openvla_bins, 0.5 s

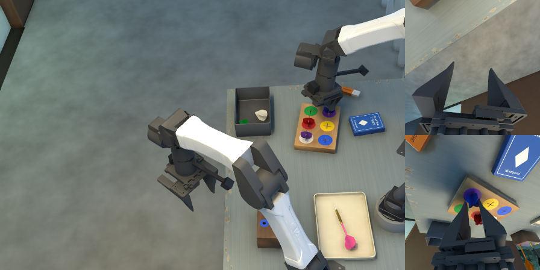R 390 -91 1705, -2 73 69, 50 60 -62, 24. L -2 165 1452, 10 69 72, -70 56 -44, 75. Camera 1323, -13 -65 -75

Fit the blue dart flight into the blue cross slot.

128 129 129 128 130 131 63 128 128 128 128 128 128 255
